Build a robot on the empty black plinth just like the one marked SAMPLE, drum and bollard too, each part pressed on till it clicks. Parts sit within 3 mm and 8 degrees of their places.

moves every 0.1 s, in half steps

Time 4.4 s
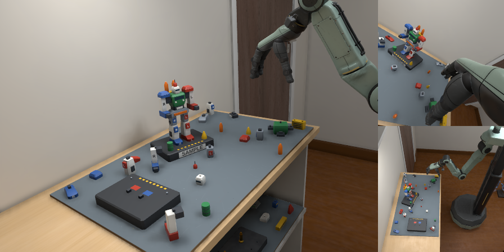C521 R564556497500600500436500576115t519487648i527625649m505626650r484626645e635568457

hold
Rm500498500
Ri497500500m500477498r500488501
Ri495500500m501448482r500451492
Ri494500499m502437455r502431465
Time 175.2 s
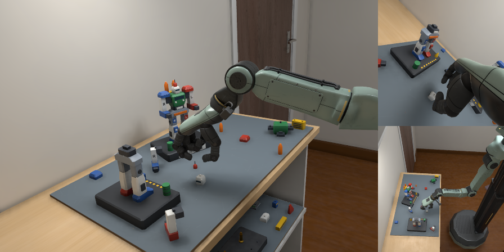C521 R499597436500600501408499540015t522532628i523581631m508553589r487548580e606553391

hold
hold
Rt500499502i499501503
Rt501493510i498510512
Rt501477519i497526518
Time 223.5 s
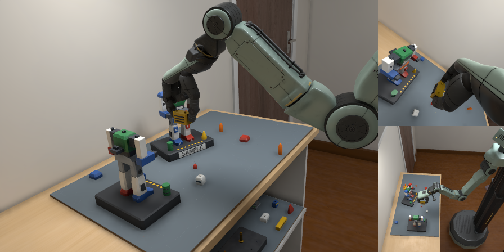C521 R491564442498600502424497565026t519524649i520585650m508554576r486551568e579560399

R405468430500498503500
R406468428
R408470429499498502500
R406474431
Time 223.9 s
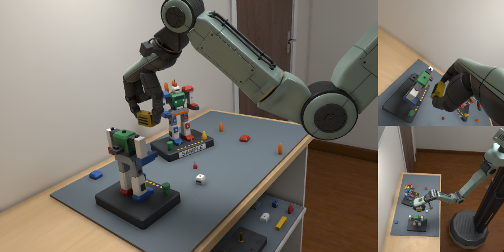C521 R468556423498600502423498564026t519524649i520585650m508554576r486551568e563551393

R409484434
R424510444
R446534459
R476542485
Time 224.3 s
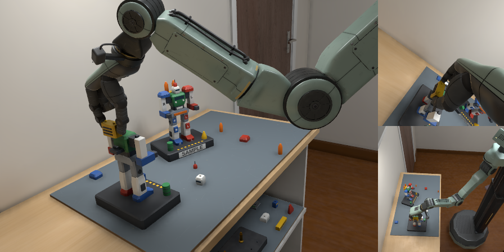C521 R451558410499600502423498563026t519524649i520585650m508554576r486551568e553543388

R500536506
R509524511
R506510508
hold
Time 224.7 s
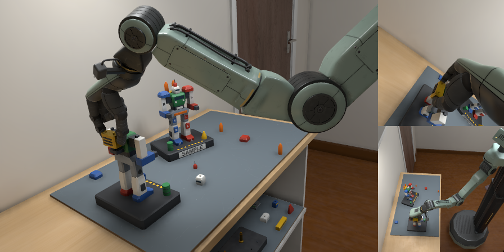C521 R451563412498600501423497563026t519524649i520585650m508554576r486551568e556545388

hold
hold
hold
hold
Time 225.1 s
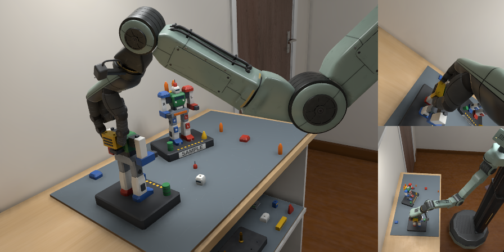C521 R451564412498600501423497563026t519524649i520585650m508554576r486551568e556545388

hold
R502502501
hold
R502502504500498500500
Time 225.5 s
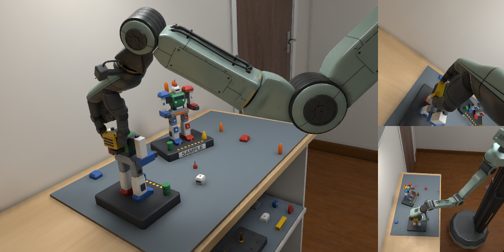C521 R451564412498600501423497563026t519524649i520585650m508554576r486551568e556546388

R502502504500498503500
R502504501
R500504500500500500500
R500504500
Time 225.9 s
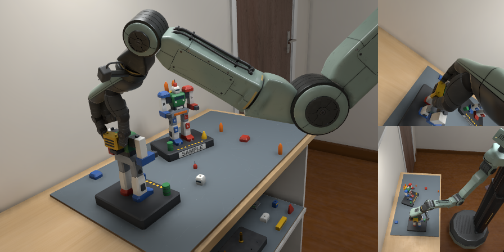C521 R452565412496600501422496563026t519524649i520585650m508554576r486551568e557546388

R500508500t501520496r500501500
R500510500
R502514501
hold
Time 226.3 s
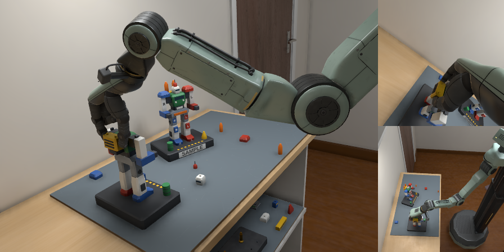C521 R451565412496600502422496563026t519524649i520585650m508554576r486552568e557547388

hold
hold
R500518500t501525494i504476494
R500522500503500497500t501527493i504475493
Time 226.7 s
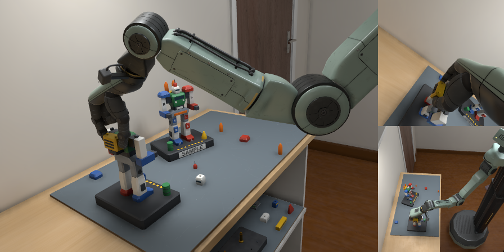C521 R451566412496600502422496563026t519524649i520585650m508554576r486552568e557547388

R502526501
R502528501i504474493
hold
Rt503526494
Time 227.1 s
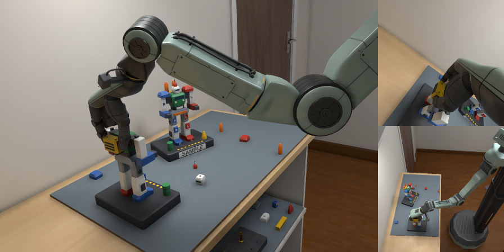C521 R451567412496600503422495563025t519525648i520585650m508554576r486552568e557547388

R500512503
R502504501498500499500
R502500501
R502496501497500500500
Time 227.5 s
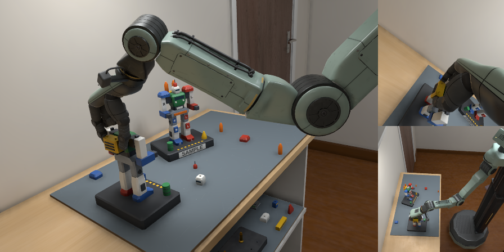C521 R451567412497600502422496563025t519525648i520585650m508554576r486552568e557547388

R502496501
hold
R500496500
hold
Rt502520496i503480495
Rt501507499i501493499
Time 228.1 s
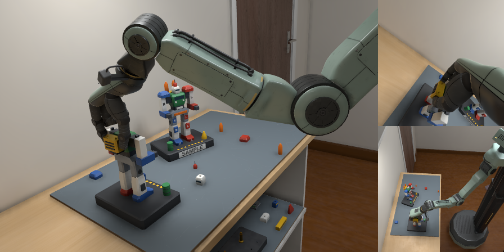C521 R451566412497600501422497563026t519524648i520585650m508554576r486552568e557547388

R501494498t500499500i500501500
hold
R500494500
R500492500t500499500i500500499
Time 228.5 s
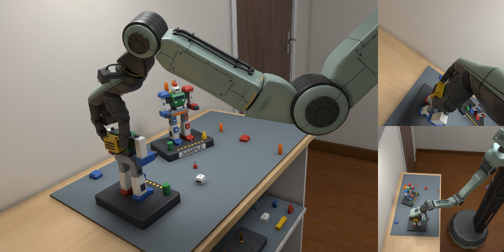C521 R451565412497600501422497563029t519522649i520588650m508554576r486552568e557547388

R500490500t500497500i500502500
R500480500t501494500i500507500m500499504r500499503
R502472501m500499508r500499506
R502472501t500498500m500499509r500499506
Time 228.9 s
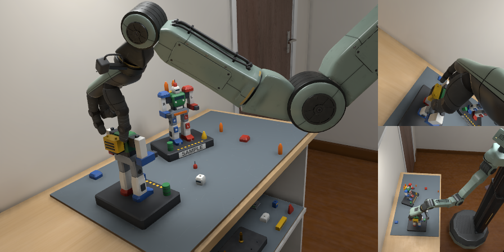C521 R452561412497600501422497563037t519517649i520594650m508552583r487551572e556545388

R500480500i499501500m500500507r500499506
R500488500m500500505r500498505
R500494500r500498505
hold
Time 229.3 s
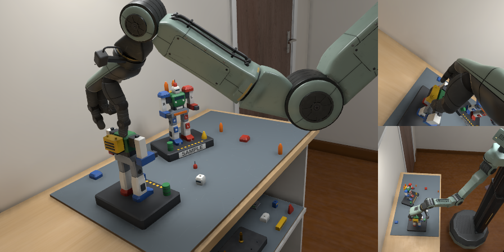C521 R451558412497600501422497563037t519517649i519595650m508552589r487548579e554544389

Rm500500501
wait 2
Rt500499500i500502500
Rt500493501i500509501
Rt500482501i500518501
Rt501477500i501525499
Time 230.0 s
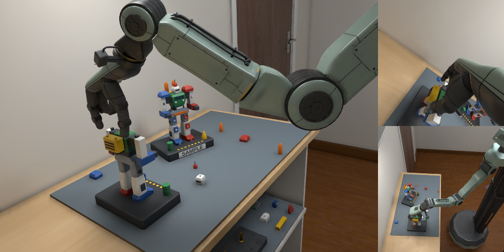C521 R451558412497600501422497563051t519509650i519605651m508552590r487548580e554544389

Rt501478498
Ri500510498
Ri500503499
hold
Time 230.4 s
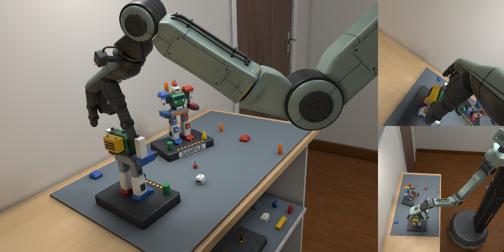C521 R451558412497600501422497563081t520487648i520623649m508552590r487548580e554544389

hold
R504488501500504500500t500503501i500496501
R512480505499508502500t500506501i500493501
R535486517497518503500t500509501i500491500
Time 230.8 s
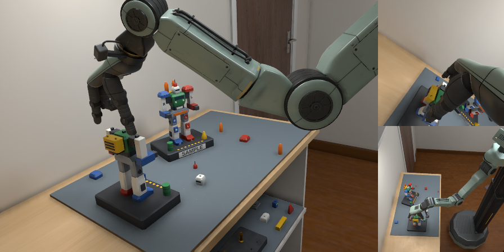C521 R453555413496600501425497566072t520492649i520614651m508552590r487548580e554544389

R563502530497532503500t500510500i500493499
R572522535496542505500t499510500
R572542535496546505500t499510500i499495499
R571550534496548505500t500510500i500493500
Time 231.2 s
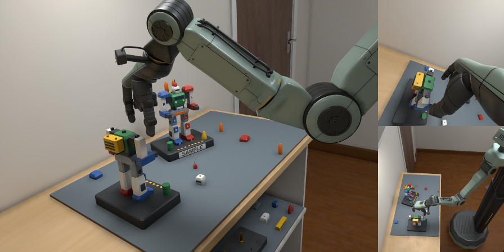C521 R469561421491600499450496587055t519505649i519607650m508552590r487548580e563552389

R568552531498552506500t500510496i500491495
R566552530498554506500t501510489i501490489
R568550529499554507500t501510484i501490485
R566550530499554507500t501506488i500496492
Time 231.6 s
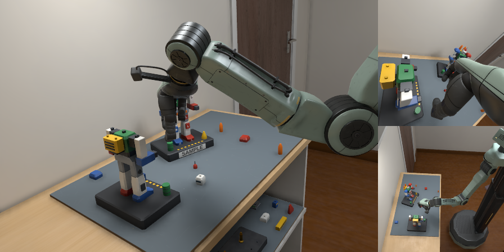C521 R483572428485599502489496599033t521520635i521592636m508552590r487548580e573558388

R566552530499554507500t501504491i501497492
R563556528500554506500t501502496i501498495
R557564525503552505500t501501497
R549574523503548505500t501500499
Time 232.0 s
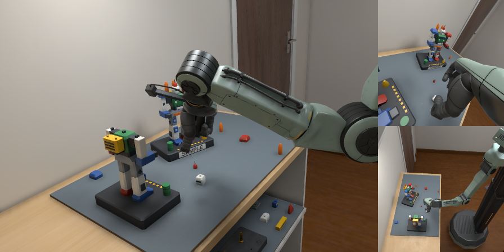C521 R495583434481598508524497597029t522522629i522590631m508552590r487548580e581563387

R540582518503544505500
R528580511503536503500t499500500
R515574504503528503500t499500500
R506560502502516501500
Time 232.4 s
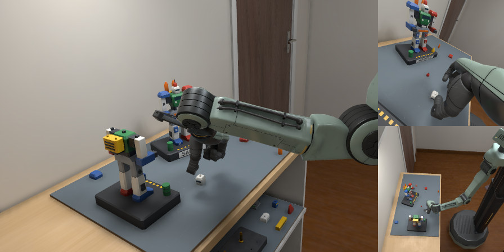C521 R501603437481597516552496585029t522522629i522590631m508552590r487548580e584564387

R503544500500506500500
R501524498
R500510500
hold
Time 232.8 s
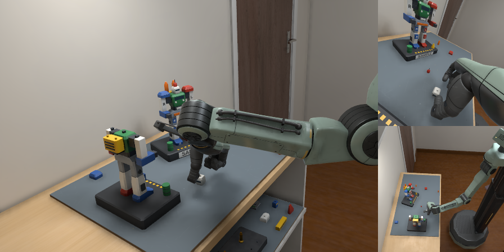C521 R501607437481597516553496585029t522522629i522590631m508552590r487548580e584564387

R500500500
hold
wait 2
R496512502t500503500i500497500
R493524502t501505500i501495500
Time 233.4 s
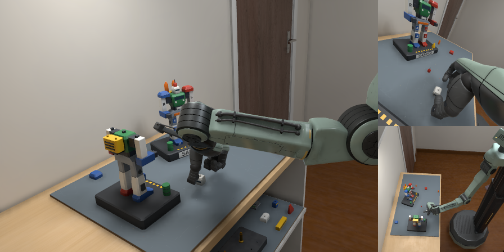C521 R501609437482597516553496585027t522524629i522588631m508552590r487548580e584564387

R495530503
R496528502t500503500i500495500
R500522500t500503500i500495500
R500512500t500503500i501495500
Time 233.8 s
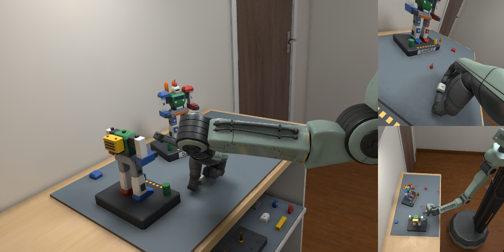C521 R500615437482597516553496585019t522529629i523582631m508552590r487548580e583564387

R500506500t500503500i501495500
Rt500503500i501495500
Rt500503500i500495500
Rt500503500i500495500
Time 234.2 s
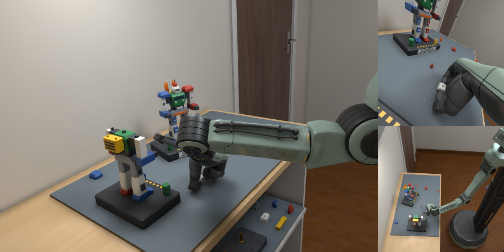C521 R500615437481597516553496585012t522533629i524576631m508552590r487548580e583564387

Rt500503500i500495500
Rt500501499i500498499
Rt500505497i501495497m500500497r500500497
R500502500t501510496i502491495m500500496r500500496
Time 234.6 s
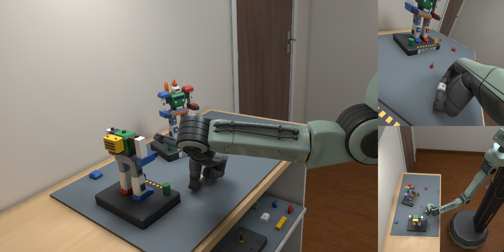C521 R500615437481597516553496585010t522534629i524574631m508552589r487548579e583564387

R500502500t501510496i502490495m500500496
Rt501511496i502488495m500500496r500500497
Rm500500496r500500497
Ri502487494m500500496r500500497
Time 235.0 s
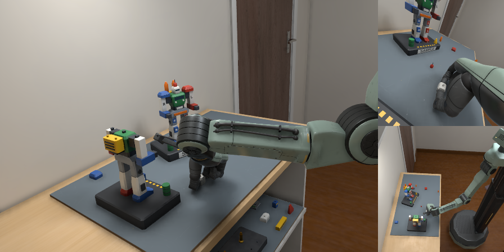C521 R500615437481597516553496585008t522536628i524574631m508552582r487548574e583564387

R500500500m500500496r500501497
R500490500500498500500m500500496r500501497
R500476500500494500500
R502454501500476500500m500501497r500501497
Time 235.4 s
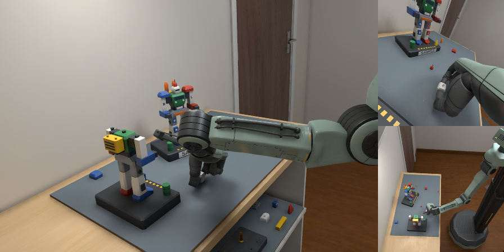C521 R500612437481597515549496587008t522536628i524574631m508552578r487549570e584564387

R502436501500458500500
R503428503500446500500
R503430503500440500500m500501499r500502499
R502436504502438501500
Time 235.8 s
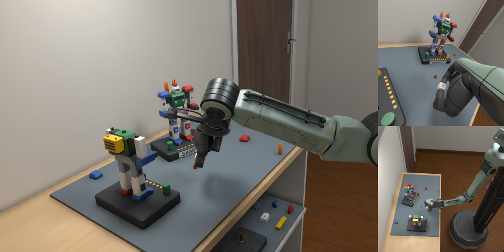C521 R500596437477597506509496600009t522536628i524574631m508554576r487551568e595568387

R500440503502438501500
R500444503502438501500
R497446503499438502500
R494448500499440502500
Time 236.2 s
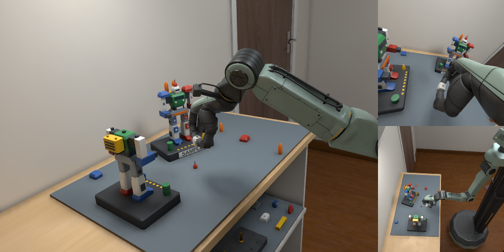C521 R500584437476597494462496592009t522536628i524574631m508554575r487552568e601570389

R488450498502440501500
R483454496502438501500
R478456495499438502500
R472460492499438502500
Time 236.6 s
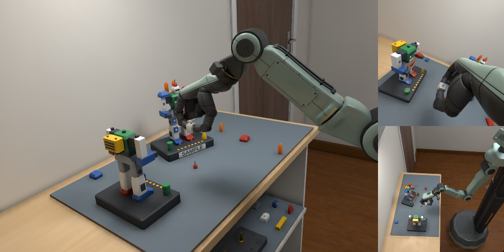C521 R497575436480597486428495569009t522536628i524574631m508554575r487552568e598568394

R467466490500438500500
R464470487500438500500
R460474485498438499500
R456476484497438500500
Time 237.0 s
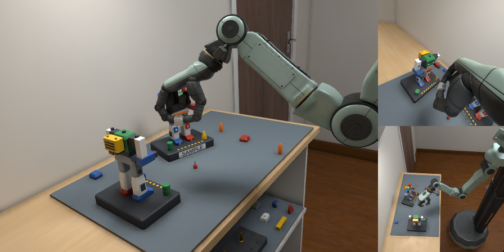C521 R489568432489597479404495528009t522536628i524574631m508554575r487552568e587563404

R453480484497438500500
R450482481498438499500
R449484480500440500500
R448484477499442502500
